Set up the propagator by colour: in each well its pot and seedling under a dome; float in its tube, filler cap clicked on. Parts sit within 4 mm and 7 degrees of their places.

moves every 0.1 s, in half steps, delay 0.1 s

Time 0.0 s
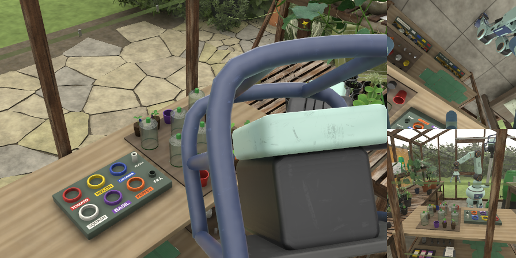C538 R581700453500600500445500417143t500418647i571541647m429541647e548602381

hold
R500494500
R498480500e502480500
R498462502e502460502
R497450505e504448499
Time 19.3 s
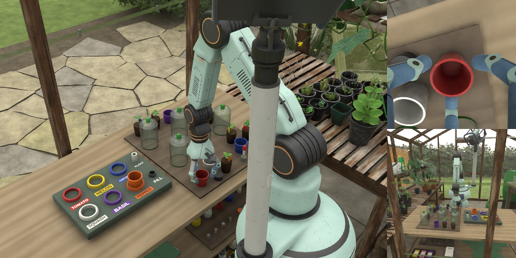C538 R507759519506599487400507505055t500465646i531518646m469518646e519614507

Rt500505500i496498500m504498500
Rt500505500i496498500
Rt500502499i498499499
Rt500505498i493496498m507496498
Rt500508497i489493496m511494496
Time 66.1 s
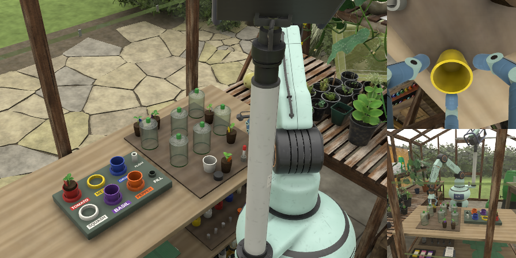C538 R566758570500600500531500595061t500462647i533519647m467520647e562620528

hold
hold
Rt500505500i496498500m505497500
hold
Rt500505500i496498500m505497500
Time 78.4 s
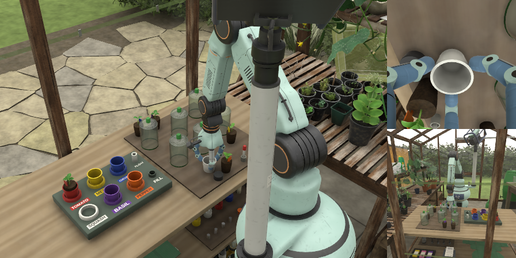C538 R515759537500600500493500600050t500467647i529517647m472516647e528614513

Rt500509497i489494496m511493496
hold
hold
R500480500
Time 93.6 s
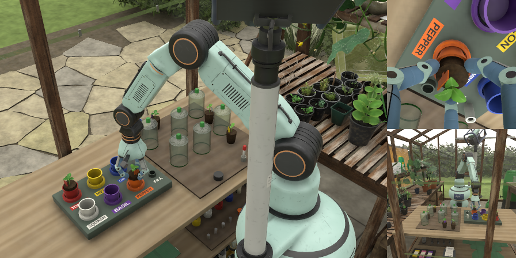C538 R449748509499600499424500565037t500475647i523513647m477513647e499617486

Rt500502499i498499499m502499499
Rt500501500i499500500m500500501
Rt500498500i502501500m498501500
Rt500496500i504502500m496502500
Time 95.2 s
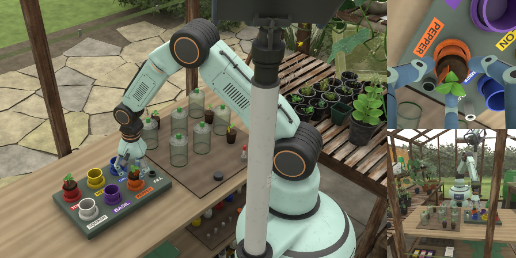C538 R449746509499600499424500565048t500468647i527516647m473516646e500616486

R500448500
R498454500
R498470500
R500488500
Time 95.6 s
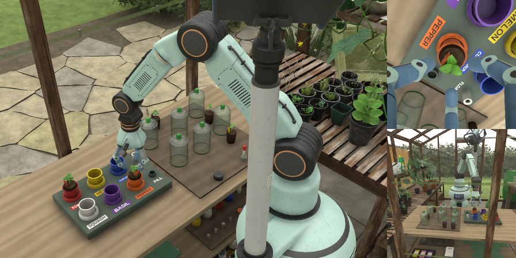C538 R449735509499600500424499565048t500468647i527516647m473516646e505610484

hold
hold
R503480504t500506499i496497500m504498500
R507462509
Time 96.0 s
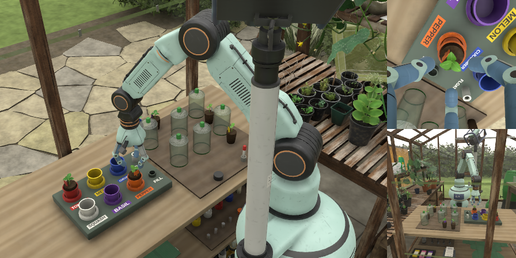C538 R449733509499600499424500565048t500468647i527516647m473516646e505609483

R522456525t500506500i496497500m504498500
R539462543t500505500i495497500m504498500
R554476563500498500500m504498500
R566490573i497499499m502499499
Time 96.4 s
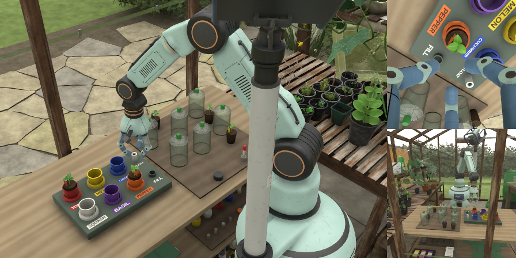C538 R454725514499600499424499565036t500475647i523513647m477513646e511604484

R568494575500498498500t500505498i493496497m506496497
R568494575500496498500t500501499i498499499m502499499
R568496577t500504499i495497499m505497499
R569496579502496500500t500503499i496498499m504498499
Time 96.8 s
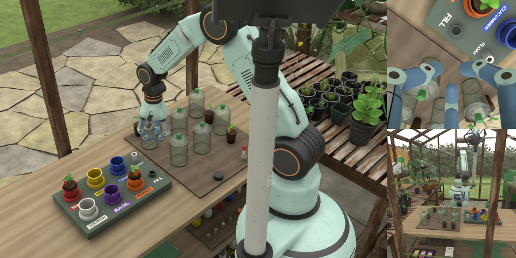C538 R469723530499600499422500563025t500480645i517510645m482510645e519602490

R568496577502496500500
R568498577502496498500t500496502i504502502m497502502
R568500575t500495502
R568502577500496498500i505503502
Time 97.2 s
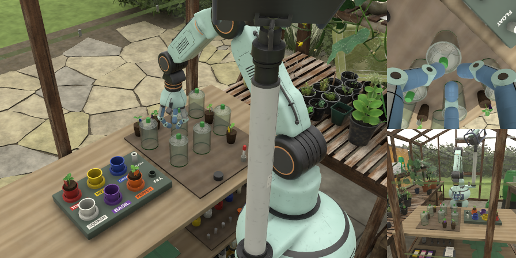C538 R484722547499600499420500560020t500482645i514508645m485509644e526602497

R568506575500496500500m498501501
R568510577502496500500
R568510577
R566508575502496498500
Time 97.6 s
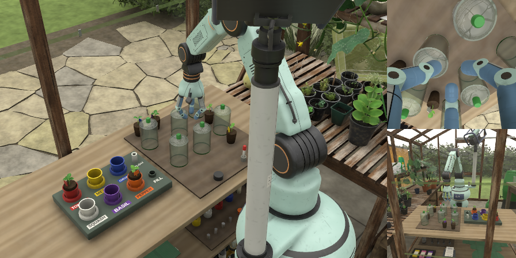C538 R500723564499600499419500558029t500477647i519511647m481511647e532605506

R568510575
R566510575502498500500
R566510573502496500500
R560508566
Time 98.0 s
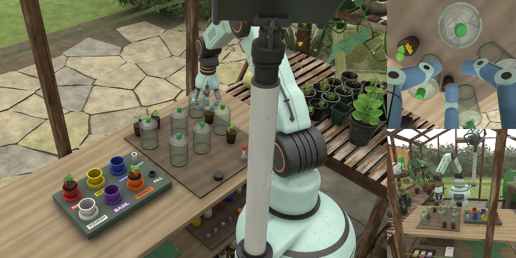C538 R515725581500600499417500556029t500477647i519511647m481511647e538611516

R553508557
R544506548
R532504538500498500500
R522504527
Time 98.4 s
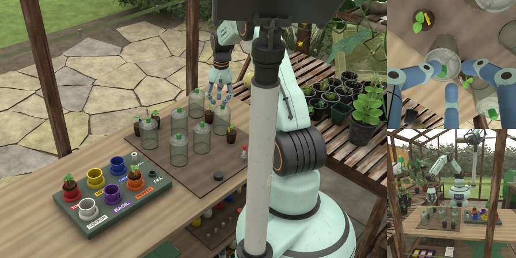C538 R527727594500600500417500555029t500477647i519511647m481511647e544617523

R512502514
hold
hold
hold
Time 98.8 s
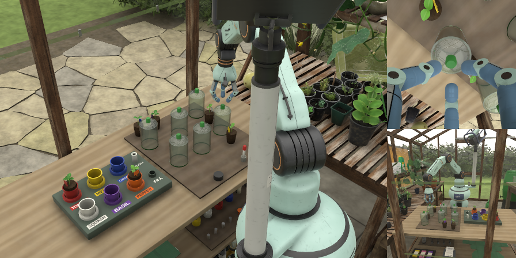C538 R530727597500600499416500554029t500477647i519511647m481511647e545620525

hold
R500512502
R502526502
R502534502
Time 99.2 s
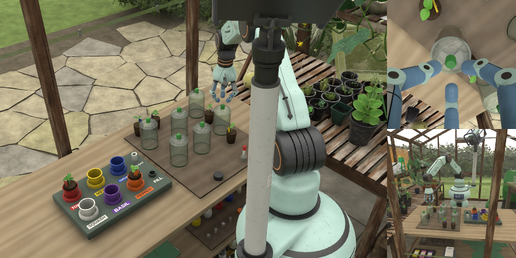C538 R530728597500600500416500554029t500477647i519511647m481511647e545620526

R500534502
R500528500
R500520500
R500512500
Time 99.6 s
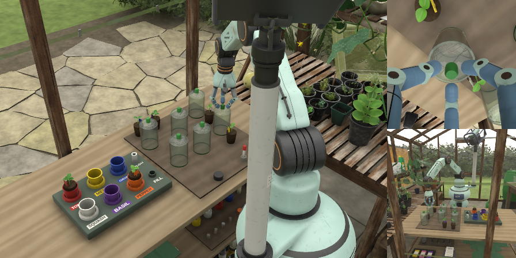C538 R530735598500600499416500554029t500477647i519511647m481511647e545624528

hold
hold
Rt500505500i496497500m504497500
hold
Rt500505500i495497500m505497500
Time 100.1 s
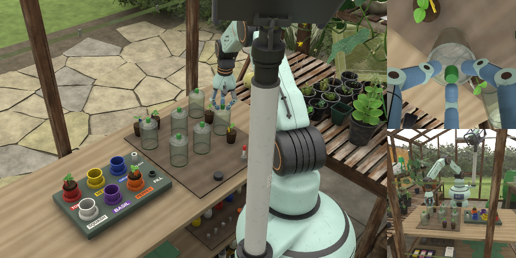C538 R530737598500600500416500554028t500478647i519511647m481511647e545624529

Rt500505500i495497500m505498500
Rt500502499i497499499m503499499
Rt500506497i493496496m507496496
Rt500509495i488493493m512493493
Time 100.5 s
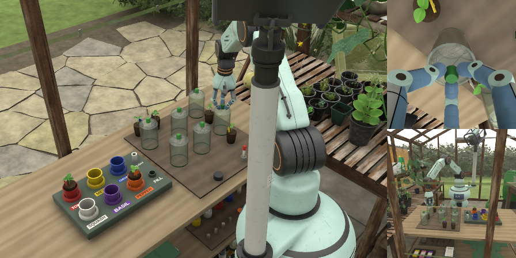C538 R530737598500600500416500554016t500484647i514508647m486508647e545624529

Rt500510496i487492493m513492493
hold
Rt500509496
hold
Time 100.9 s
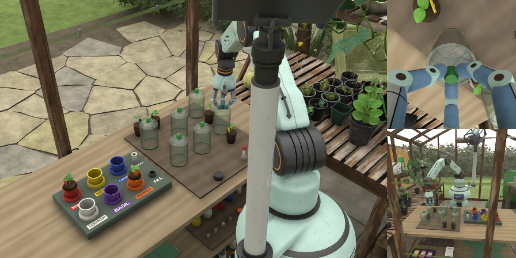C538 R530737598500600500416500554013t500485646i513507646m488507646e545624529

hold
R500478498
R497456496
R491434491
R483420482
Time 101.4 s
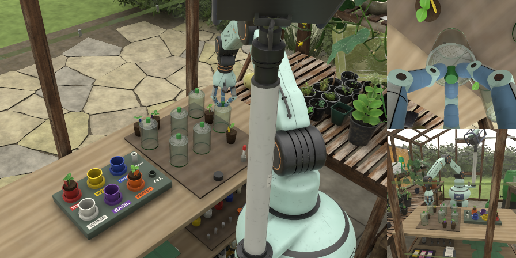C538 R530732597500600500416500554013t500485646i513507646m488507646e545622527

R473410470
R463410459
R459412456500498498500
R456414452
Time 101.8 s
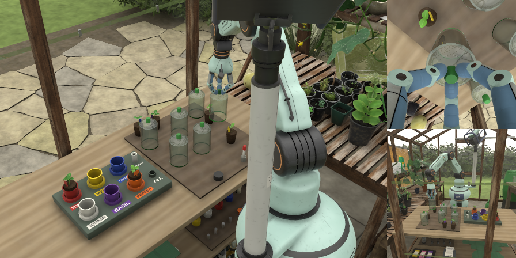C538 R524713591500600500416500554013t500485646i513507646m488507646e544610517

R451422447500498500500
R444432440
R437456433498496500500
R430476426
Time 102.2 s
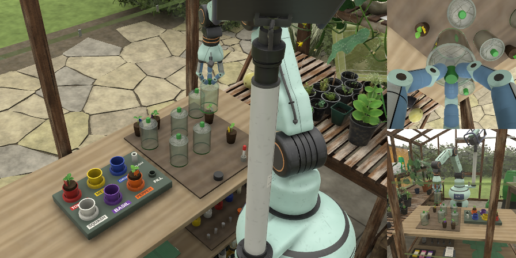C538 R514696579500600501415500553013t500485646i513507646m488507646e542600504

R427490420498496500500
R427496418
R429502420498496500500
R429504422498494500500
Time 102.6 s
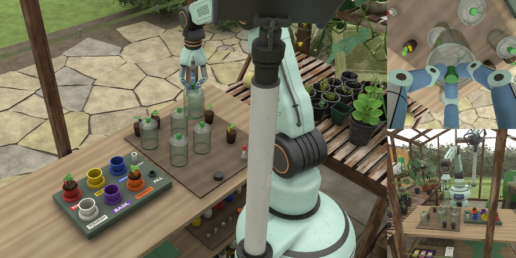C538 R498693562501600501414500551013t500485646i513507646m488507646e538595494

R427508420
R427510420500496502500
R428512422500496502500
R427514420498496500500
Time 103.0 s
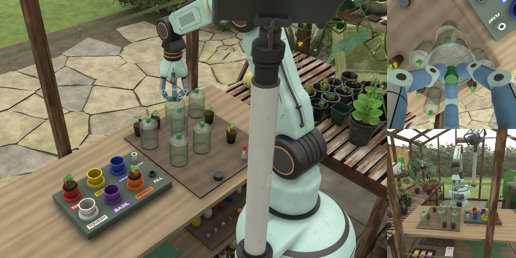C538 R482695545501600501412500548013t500485646i513507646m488507646e533594487

R429516420498496500500
R429516422
R430516424498496502500
R435514429
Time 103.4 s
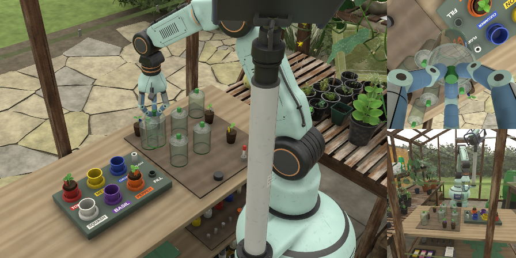C538 R465698527501600501411500545013t500485646i513507646m488507646e526594482

R444512438500498500500
R451510447500498500500
R463508459
R473506472
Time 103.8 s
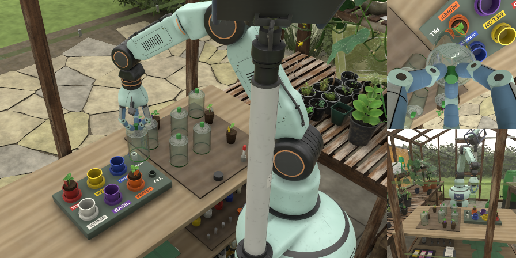C538 R452701513501600501410500544013t500485646i513507646m488507646e519597478

R486502486
hold
hold
hold
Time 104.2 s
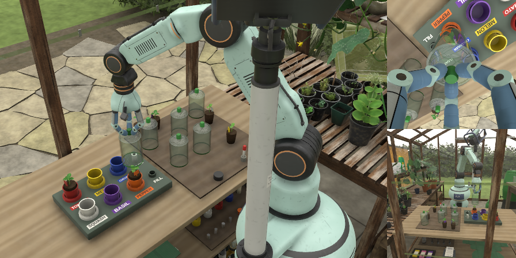C538 R449702509501600500410500543013t500485646i513507646m488507646e517598477

R502514498
R503528495
R502538498
R500546500
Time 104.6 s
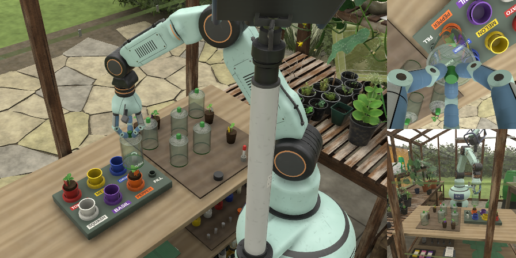C538 R449705509500600500410500543013t500485646i513507646m488507646e517598477

R500556500
R500560500
R500560500
R502558500
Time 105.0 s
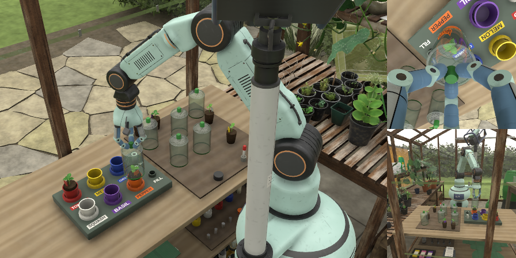C538 R449716509500600500410500543013t500485646i513507646m488507646e512602479

R502552500
R500542500
R500532500
R500522500
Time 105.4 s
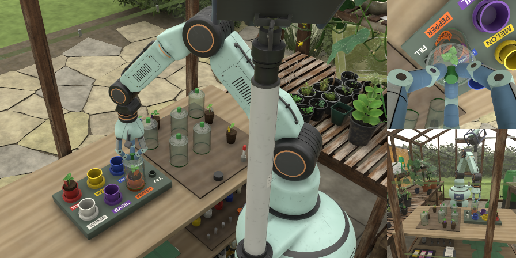C538 R449728509501600500410500543013t500485646i513507646m488507646e507607482

hold
R500502500
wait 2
Rt500505498i494496497m506497497
Rt500501500i499500500m501500500
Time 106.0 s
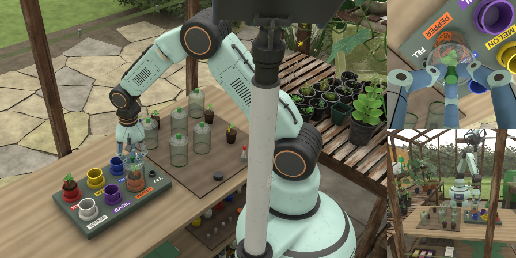C538 R449731509500600500410500543014t500485646i513507646m487507646e506608482

Rt500498500i502501500m498501500
Rt500496500i504502500m497502500
Rt500496500m497502500
Rt500497500
Ri502501500m498501500
Ri502501500m498501500
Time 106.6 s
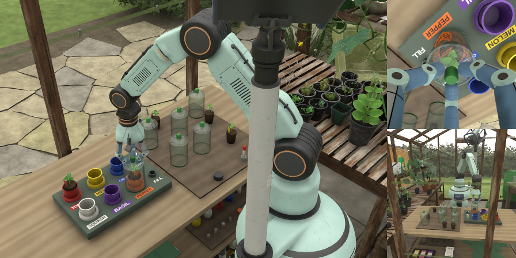C538 R449731509500600500410500543022t500481646i516509646m484509646e506608482

Rm498501500
Rm499500500
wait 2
R500482500t500488500i511507500m489506500
R502458502t500487501i511507501m489507501
R509438507
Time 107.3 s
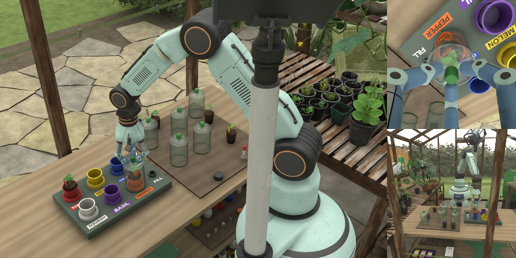C538 R449729509500600500410500543029t500478646i519511646m481511646e506608482

R521432517t500496500
R546450538500502500500m498501500
R571476556500504500500
R581496565500506500500
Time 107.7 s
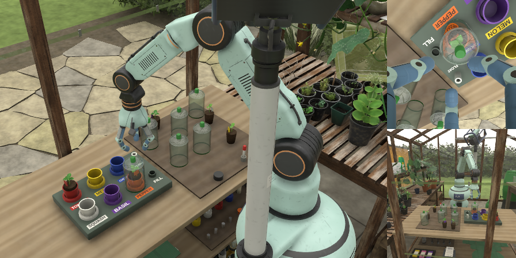C538 R455717513500600500410500544049t500468647i528516647m472516647e515601481

R581506565500506500500
R581512565500506498500
R583512564500508498500
R583510564500508500500
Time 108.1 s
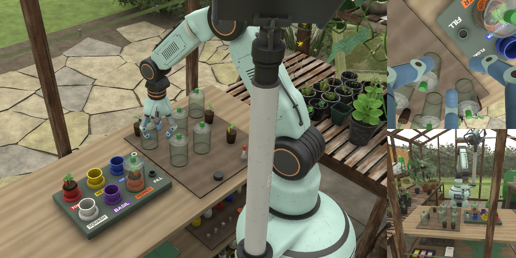C538 R473717527500600500412500548050t500467646i528516647m472516647e524598486

R583510566502508500500
R581514565502508498500
R580516563500508498500
R580518563500510500500
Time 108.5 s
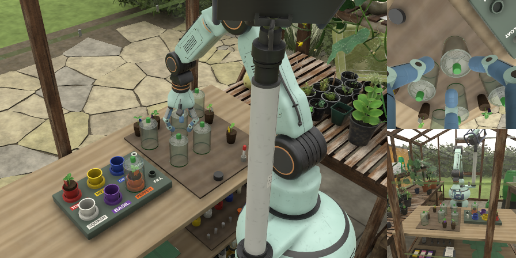C538 R491720542500600500415500553050t500467646i528516647m472516647e531598493

R581520565502510500500
R580524563502508498500
R578528561502506498500
R578532563502508500500
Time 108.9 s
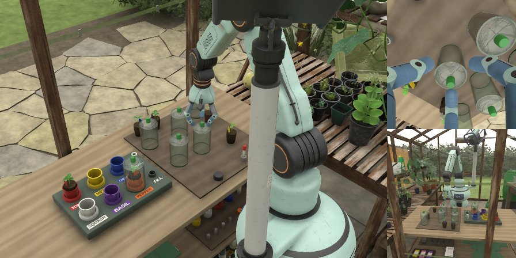C538 R509725555500600499419500559050t500467646i528516647m472516647e537600501

R576536561500508500500
R574538560500506498500
R569538554502504498500
R557532544502504500500
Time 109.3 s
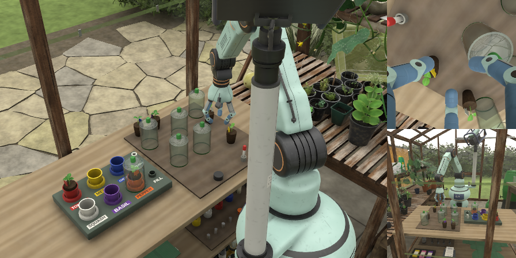C538 R526732569500600499422500563050t500467646i528516647m472516647e543606512

R548528537
R537524529
R525518520
R514508510
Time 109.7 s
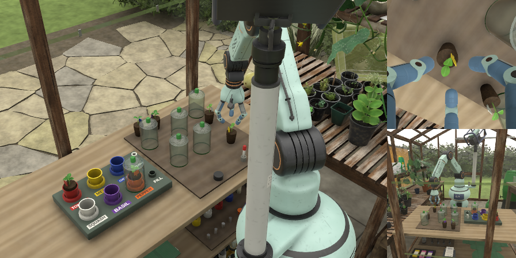C538 R538739577500600500424500564050t500467646i528516647m472516647e547612520

hold
R500500500500502500500
hold
R500502500
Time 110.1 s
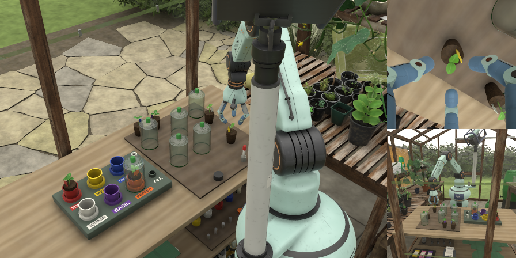C538 R539740579500600500424500565050t500467646i528516647m472516647e548613521

R498512500
R496526501
R498540500
R500548500
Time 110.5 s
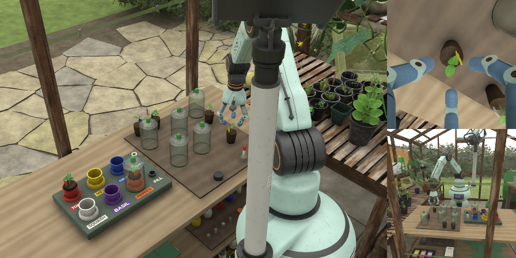C538 R539743579500600500424500565050t500467646i528516647m472516647e548615522

R500548500
R500544500
R500534498
R500524498
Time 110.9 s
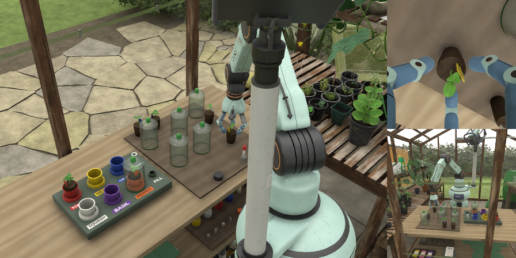C538 R539753579500600499424500565050t500467646i528516647m472516647e547621527

R500512500
hold
hold
Rt500505500i496497500m504498500
hold
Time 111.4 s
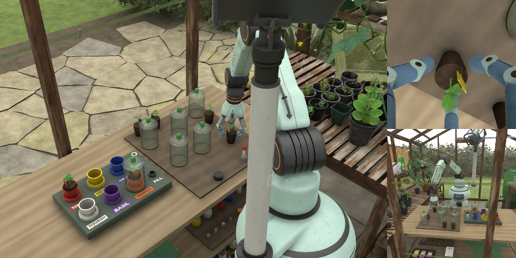C538 R539756579500600500424500565050t500467646i528516647m472516647e547624529

Rt500505500i495497500m504498500
Rt500505500i495498500m504498500
Rt500505500i495498500m504497500
Rt500501500i499499500m501499500
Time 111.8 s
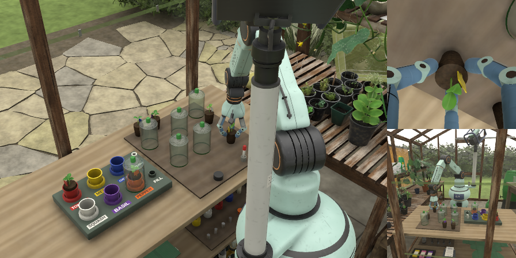C538 R539756579500600500424500565039t500473647i523513647m475514647e547624529

Rt500503499i495497498m505497498
Rt500505498i493495497m508496497
Rm507496497
Rt500505498i493496497
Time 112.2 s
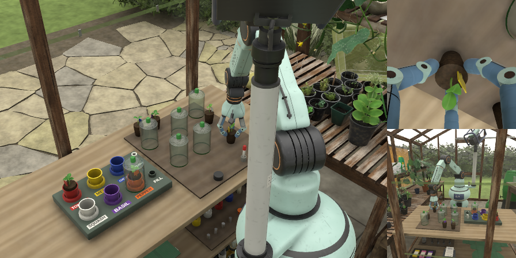C538 R539756579500600500424500565037t500474647i522513647m477514647e547623529

hold
hold
R498478500
R496456499
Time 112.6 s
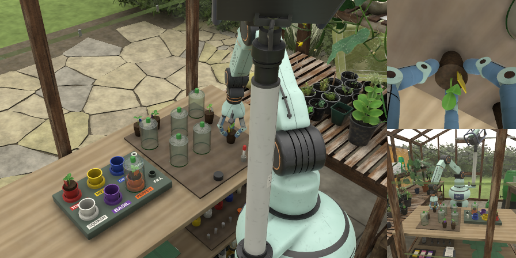C538 R539756579500600500424500565036t500474646i522512646m477513646e547624529

R489434494
R478420487
R462414479
R451412473500502498500
